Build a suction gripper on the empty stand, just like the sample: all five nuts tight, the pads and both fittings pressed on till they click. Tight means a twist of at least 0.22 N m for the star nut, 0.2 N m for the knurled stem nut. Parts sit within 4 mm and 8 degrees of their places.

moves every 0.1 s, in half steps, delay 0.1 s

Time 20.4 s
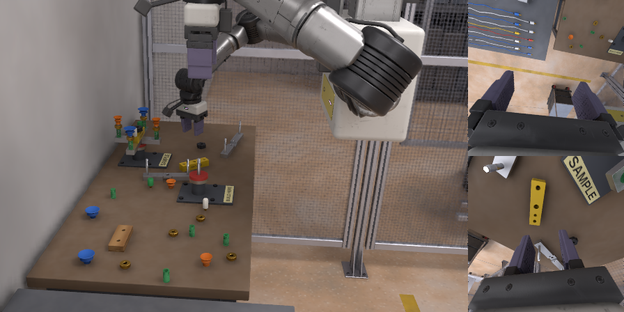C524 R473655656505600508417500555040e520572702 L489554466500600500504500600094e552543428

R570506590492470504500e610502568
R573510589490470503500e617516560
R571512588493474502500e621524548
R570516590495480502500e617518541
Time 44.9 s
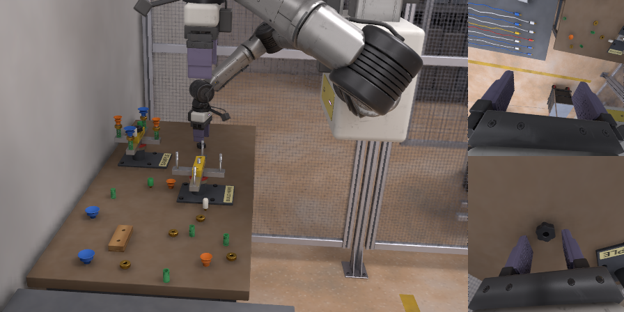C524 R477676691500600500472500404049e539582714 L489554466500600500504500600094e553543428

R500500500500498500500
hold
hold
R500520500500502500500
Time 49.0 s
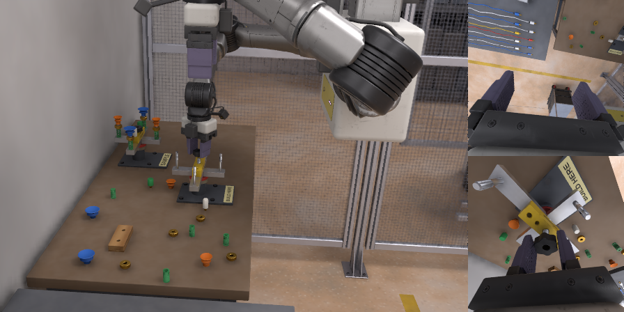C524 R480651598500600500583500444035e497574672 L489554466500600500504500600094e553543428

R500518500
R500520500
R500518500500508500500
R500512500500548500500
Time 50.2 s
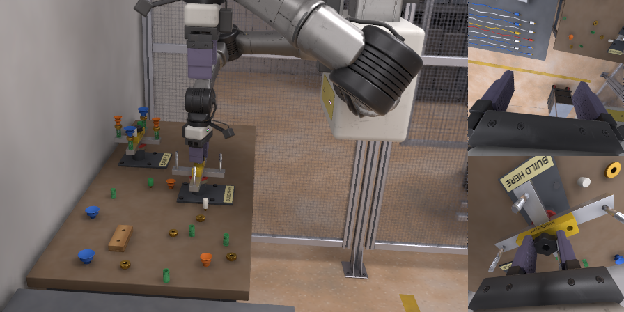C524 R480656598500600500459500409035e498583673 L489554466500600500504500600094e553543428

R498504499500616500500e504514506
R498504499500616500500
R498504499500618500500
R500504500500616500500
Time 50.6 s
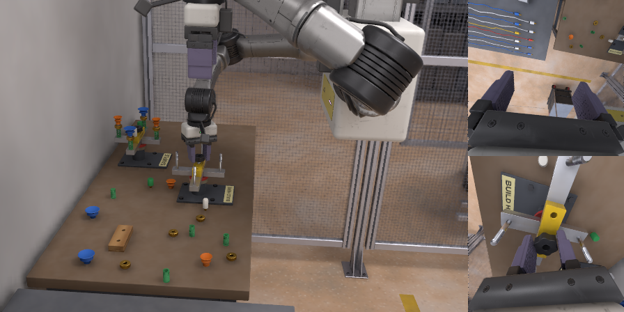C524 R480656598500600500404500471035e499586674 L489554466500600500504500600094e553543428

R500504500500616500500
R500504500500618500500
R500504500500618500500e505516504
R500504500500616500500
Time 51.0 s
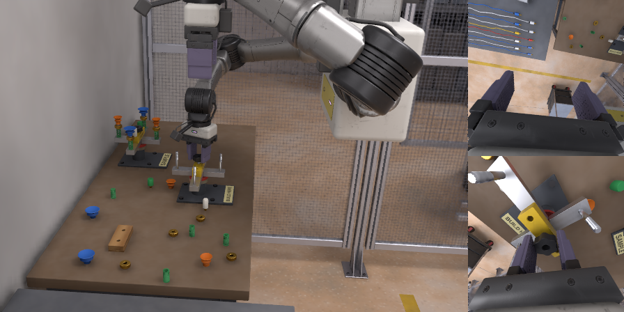C524 R480656598500600500416500554035e500591675 L489554466500600500504500600094e553543428

R500504500500616500500
R500504500500616500500
R500504500500616500500
R500504500500616500500e508522503
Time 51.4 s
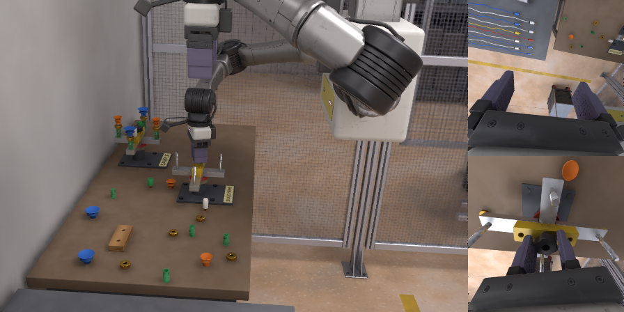C524 R480656598500600500485500599035e501595676 L489554466500600500504500600094e553543428

R500504500500618500500
R500504500500616500500
R500504500500616500500
R500504500500616500500e510524501
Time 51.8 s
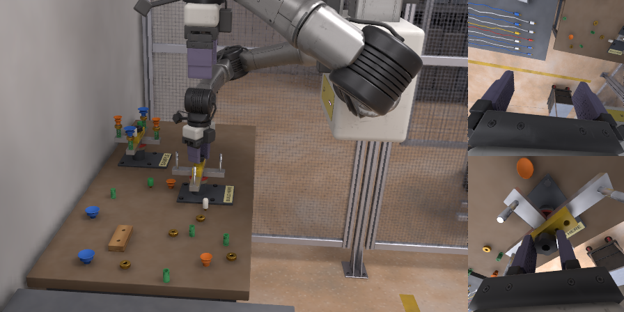C524 R480656598500600500565500576035e503600676 L489554466500600500504500600094e553543428

R500504500500610500510
R500504500500570500506
hold
hold
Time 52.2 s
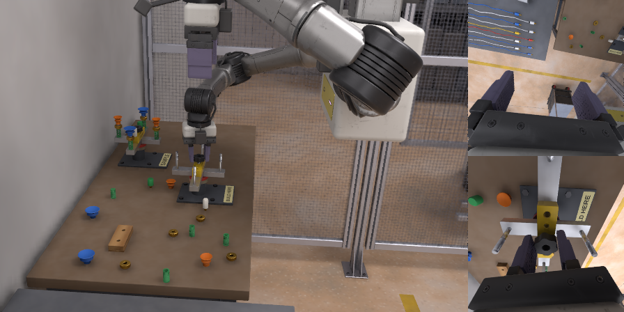C524 R480656598500600500599500515035e505605676 L489554466500600500504500600094e553543428

R500500500500494500500
R498498499500452500500
R498498499500406500500
R500498500500384500500e490472503
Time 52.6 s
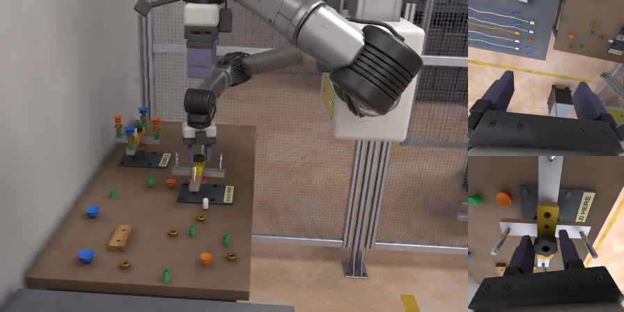C524 R480656598500600500596500527041e505604676 L489554466500600500504500600094e553543428

R502500501500382500500
R499500502500382500500
R500500500498380499500e491472501
R500500500500380500500
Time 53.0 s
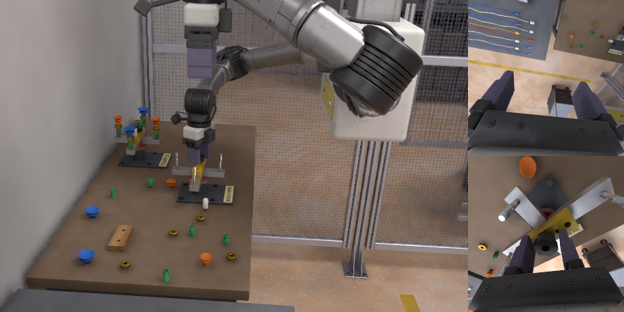C524 R480656598500600500542500591041e503599676 L489554466500600500504500600094e553543428

R500498500500382500500
R500498500500382500500
R500500500500380500500
R500500500500380500500e492474497
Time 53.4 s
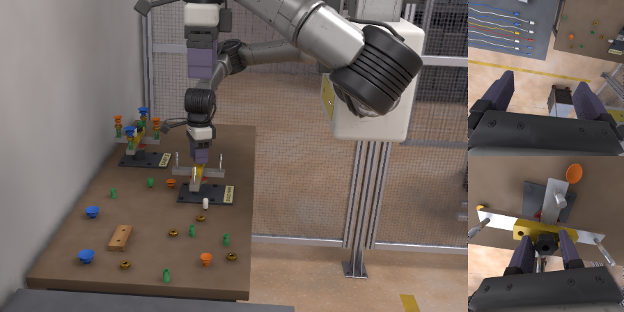C524 R480656598500600500456500590041e501594676 L489554466500600500504500600094e553543428

R500500500500382500500
R498498499500382500500
R500500500500380500500
R500500500500380500500
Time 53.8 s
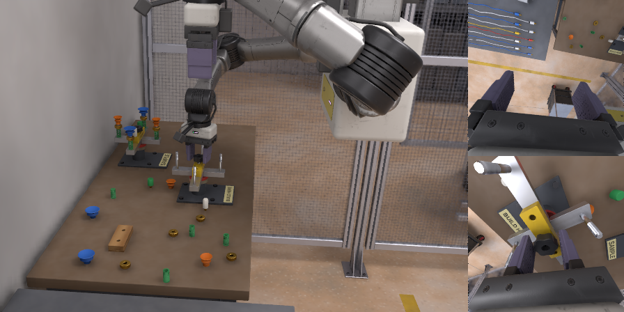C524 R480656598500600500403500523041e500589675 L489554466500600500504500600094e553543428

R500500500500382500500e493474495
R500500500500382500500
R500498500500380500500
R500500500500382500500
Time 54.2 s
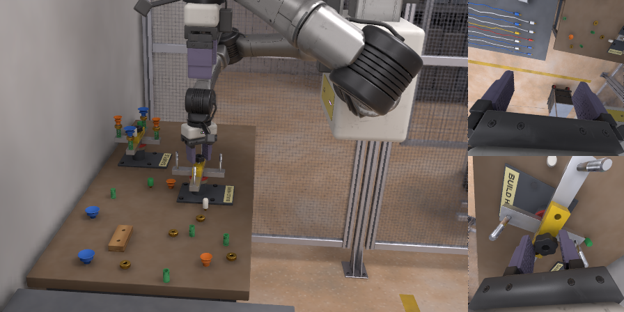C524 R480656598499600500415500448041e498584674 L489554466500600500504500600094e553543428

R500500500500380500500
R500500500501380498500
R500498500500380500500e494480492
R500500500500382500500
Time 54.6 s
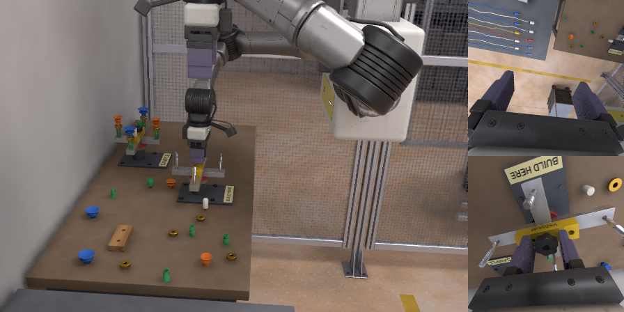C524 R480656598500600500498500400041e497581673 L489554466500600500504500600094e553543428

R500500500500382500500
R500500500500380500500
R500498500500388500460
R500500500500430500500
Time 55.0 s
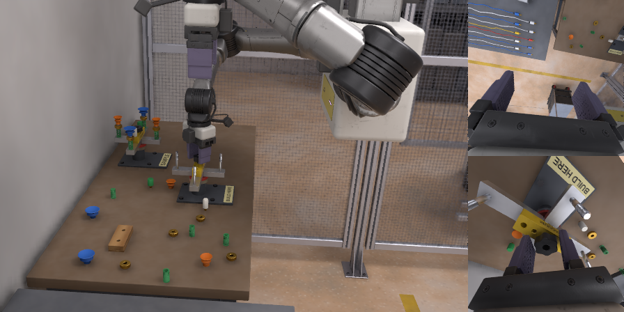C524 R480656598500600500576500435041e497578672 L489554466500600500504500600094e553543428

R500500500500476500500
R500500500500496500500
hold
hold
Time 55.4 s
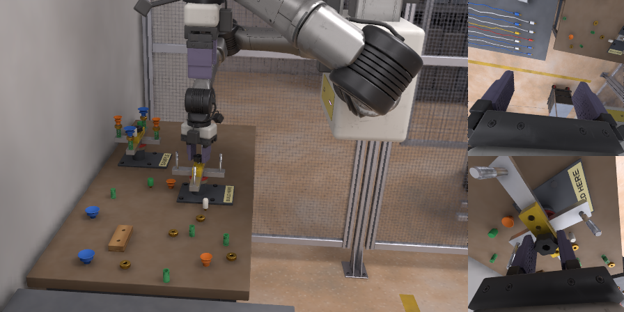C524 R480656598500600500592500462035e496577672 L489554466500600500504500600094e553543428

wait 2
R500500500500550500500e500500500
R500500500500600500500
R500500500500618500500
R500500500500618500500
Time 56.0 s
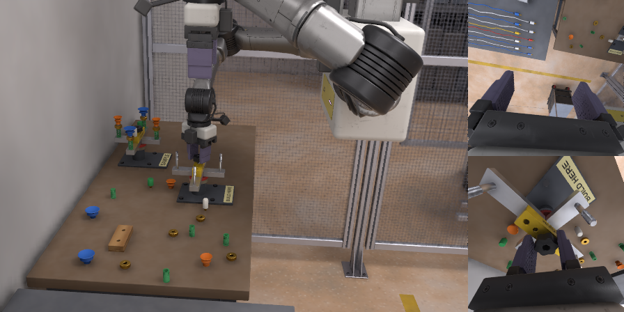C524 R480656598500600500573500432035e497578672 L489554466500600500504500600094e553542428

R500500500500620500500e502512501
R500500500500620500500
R500500500500620500500
R500500500500618500500
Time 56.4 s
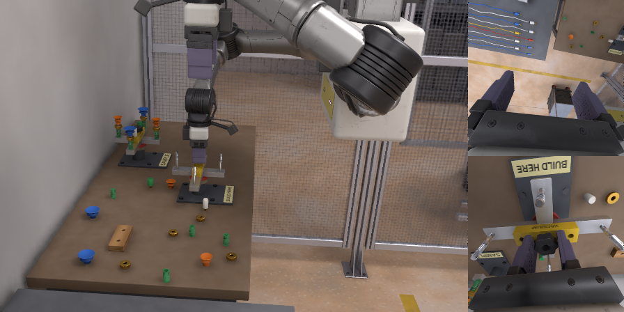C524 R480656598500600500493500400035e497581673 L489554466500600500504500600094e553543428

R500500500500618500500
R500500500501620498500e503514503
R500500500500620500500
R500500500500618500500
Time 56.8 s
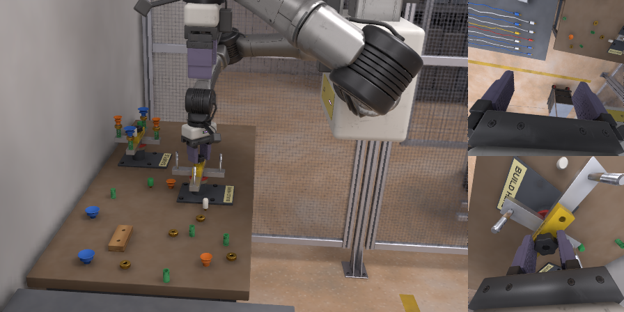C524 R480656598500600500418500442035e498585674 L489554466500600500504500600094e553543428

R500500500500618500500
R500500500500620500500
R500500500498620499500e505514504
R500500500498618499500
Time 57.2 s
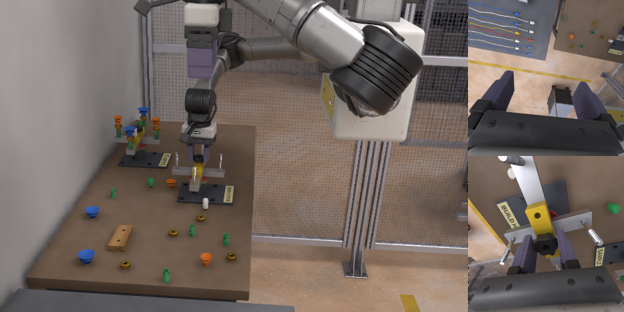C524 R480656598500600500404500527035e500590675 L489554466500600500504500600094e553543428

R500500500500618500500
R500500500500620500500
R498500499498620499500
R498500499498620499500e508520503
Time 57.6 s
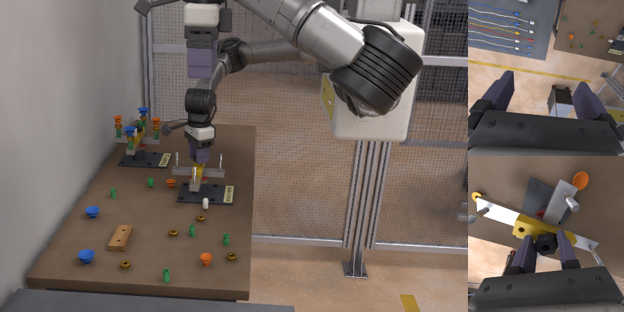C524 R480656598500600500459500591035e501594676 L489554466500600500504500600094e553543428

R500500500498620499500
R498500499498620499500
R498500499500620500500
R498500499500620500500e508524501
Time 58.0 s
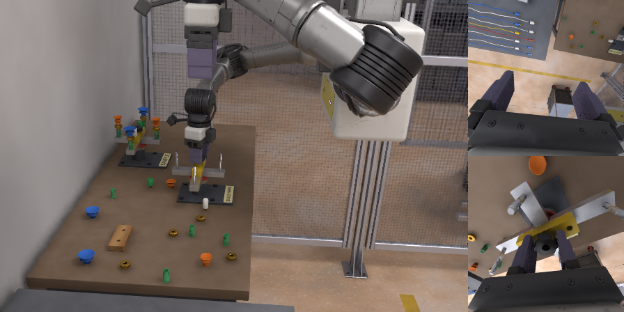C524 R480656598500600500545500589035e503599676 L489554466500600500504500600094e553543428

R498500499500620500500
R500500500500612500510
R500500500499570502506
hold
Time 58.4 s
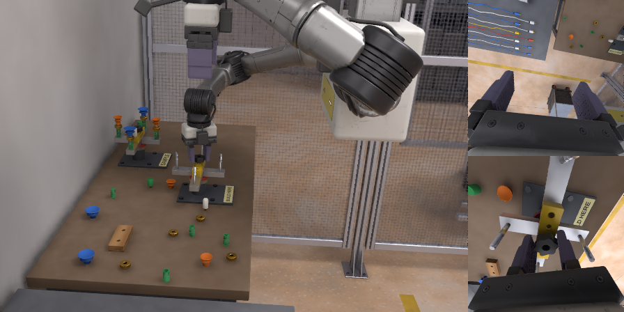C524 R480656598500600500597500523035e505604676 L489554466500600500504500600094e553543428

hold
R500500500500500500500
R500500500
R500500500500492500500
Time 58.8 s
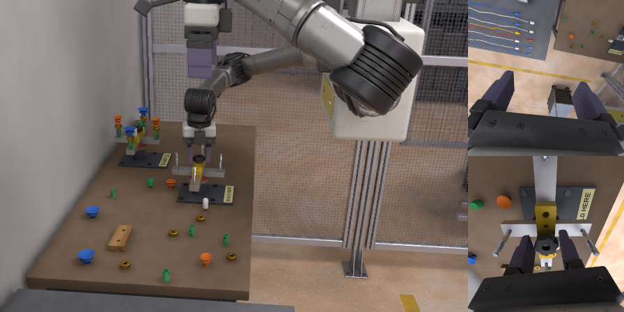C524 R480656598500600500599500512041e505605676 L489554466500600500504500600094e553543428

R500500500500450500500e493482502
R500500500500406500500
R497498501500384500500
R500500500500382500500
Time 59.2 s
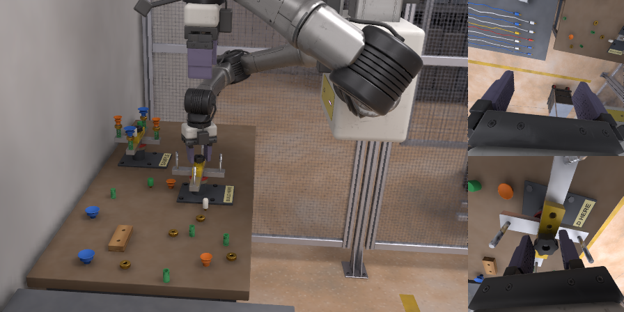C524 R480656598500600500589500546041e504602676 L489554466500600500504500600094e553543428

R500500500500382500500
R500500500500382500500e490470499
R500500500500380500500
R500498500500380500500
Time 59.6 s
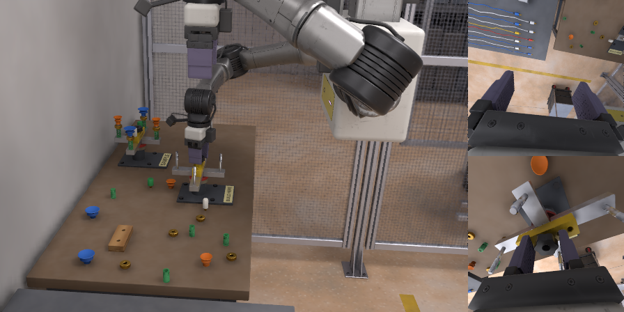C524 R480656598500600500522500598041e502597676 L489554466500600500504500600094e553543428

R500500500498382499500
R500500500500382500500
R500500500500382500500e492474497
R500500500500380500500
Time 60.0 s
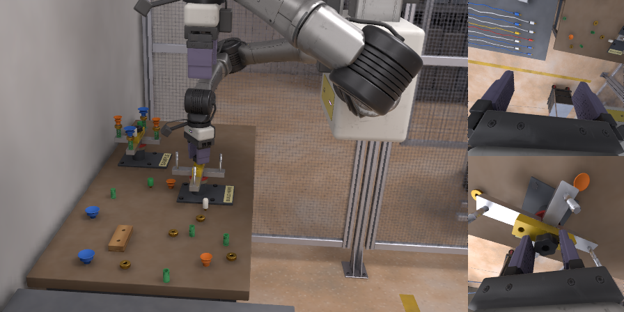C524 R480656598500600500438500578041e501593675 L489554466500600500504500600094e553543428

R500500500500380500500
R500500500500382500500
R500498500500382500500
R500498500500382500500e493476495
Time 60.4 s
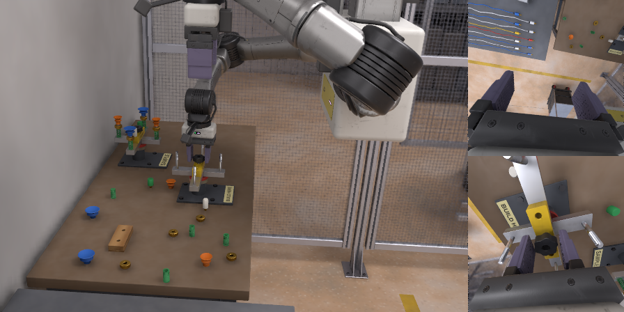C524 R480656598500600500400500501041e499588675 L489554466500600500504500600094e553543428

R500500500500380500500
R500500500500380500500
R500500500500382500500
R500500500500382500500
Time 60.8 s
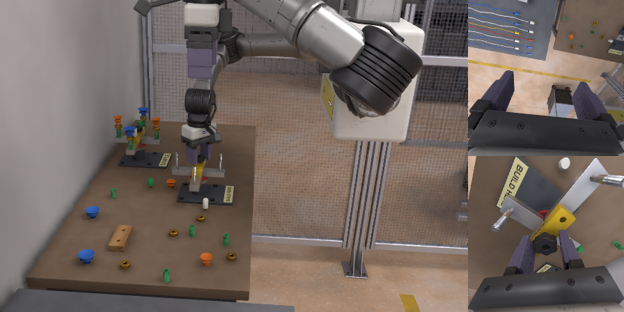C524 R480656598500600500436500423041e498584674 L489554466500600500504500600094e553543428

R500500500500380500500e494480492
R500500500500380500500
R498500499500380500500
R500500500500380500500
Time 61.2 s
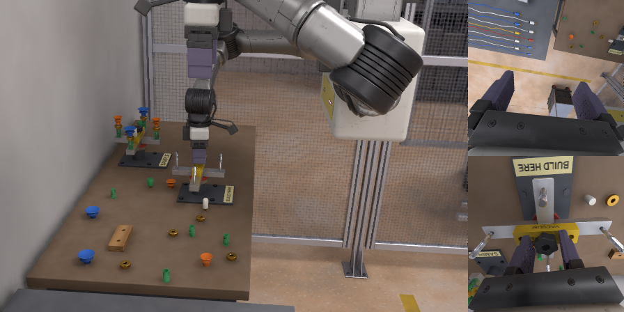C524 R480656598500600500519500402041e497580673 L489554466500600500504500600094e553542428

R500498500500382500500
R500500500500390500460e496480494
R500500500500430500500
hold
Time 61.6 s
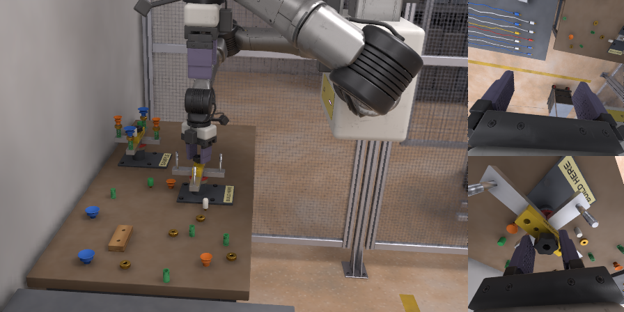C524 R480656598500600500587500450041e496577671 L489554466500600500504500600094e553543428

hold
hold
hold
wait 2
R499502502500548500500
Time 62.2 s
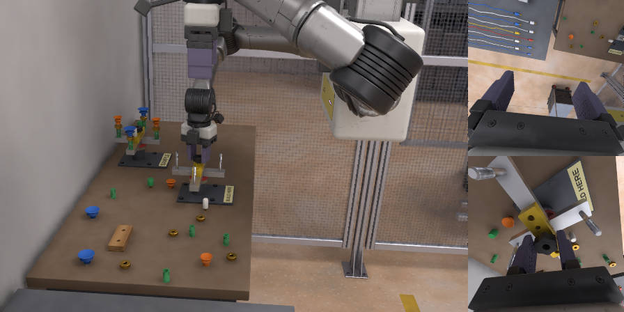C524 R480656598500600500592500460035e496576671 L489554466500600500504500600094e553543428

R499502502500598500500
R499502502502618501500
R500502500500620500500
R500502500500620500500e502514501
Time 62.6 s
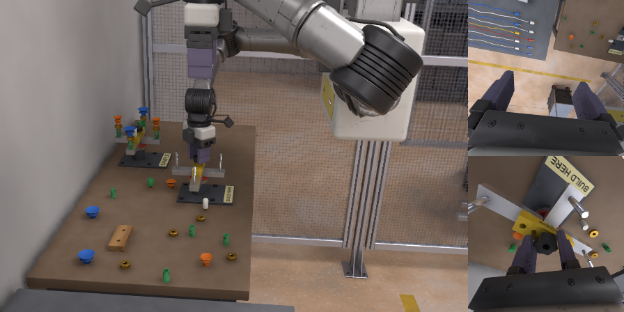C524 R480656598500600500556500417035e497579672 L489554466500600500504500600094e553543428

R500502500500620500500
R500502500500620500500
R500502500501620498500
R500502500500620500500
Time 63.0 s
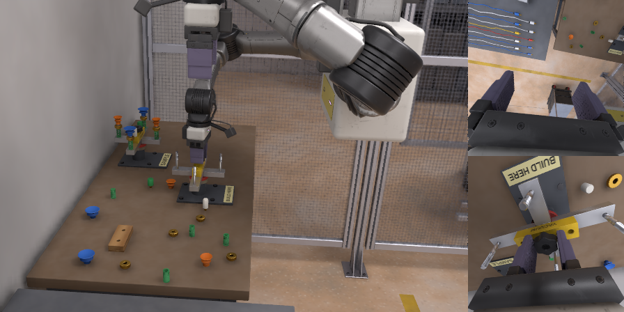C524 R480656598500600500471500404035e498582673 L489554466500600500504500600094e553543428

R500502500500618500500e503514503
R500502500500618500500
R500502500500620500500
R500502500500620500500
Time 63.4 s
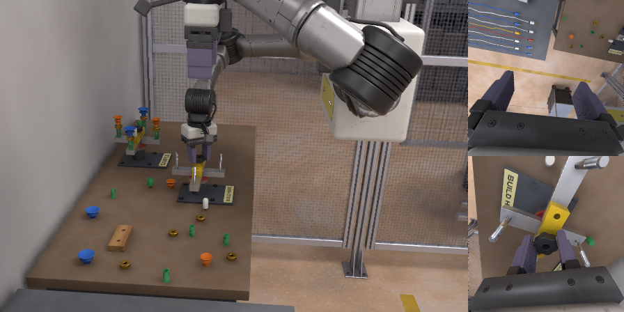C524 R480656598500600500408500461035e499586674 L489554466500600500504500600094e553543428

R500502500500620500500
R498502499498620499500e505514504
R498502499500620500500
R498502499500620500500
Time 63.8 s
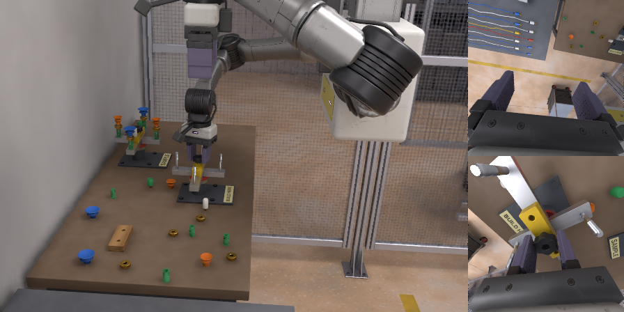C524 R480656598500600500412500547035e500590675 L489554466500600500504500600094e553543428

R498502499500618500500
R498502499500618500500
R498502499500620500500
R498502499500620500500e508522503
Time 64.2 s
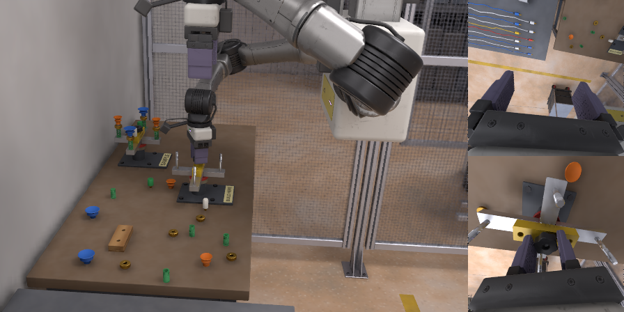C524 R480656598500600500480500598035e501595676 L489554466500600500504500600094e553543428

R498502499500620500500
R497502501500620500500
R497502501500620500500
R497502501500620500500e509522503
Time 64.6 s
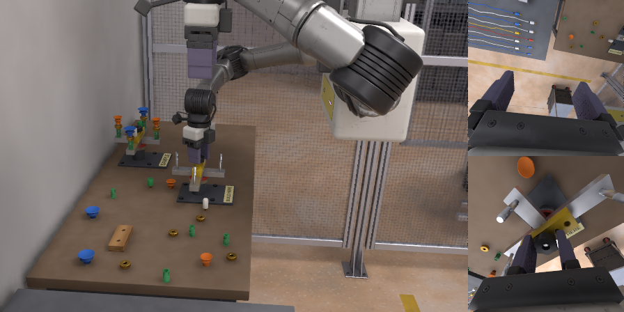C524 R480656598500600500563500577035e503600676 L489554466500600500504500600094e553543428

R497502501500610500510
R497502501500570500506
R499502502500526500500
hold
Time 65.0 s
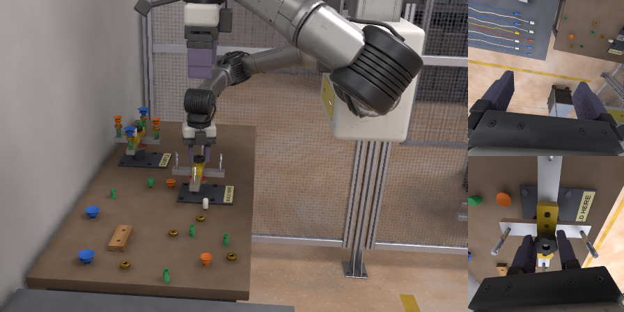C524 R480656598500600500599500515035e505604676 L489554466500600500504500600094e553543428

R499500502500500500500
hold
R498500499500492500500
R498500499500450500500
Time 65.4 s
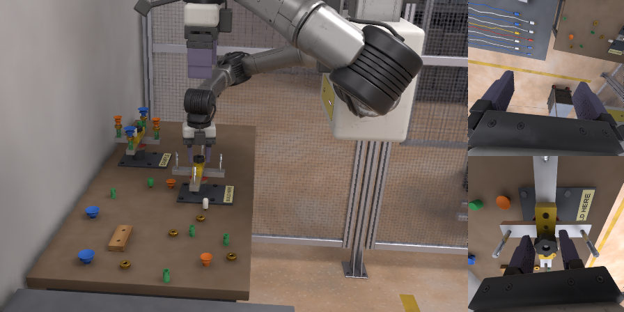C524 R480656598500600500599500512041e505604676 L489554466500600500504500600094e553543428

R501500498500406500500
R501500498500386500500
R500500500500380500500e489470501
R500500500500382500500
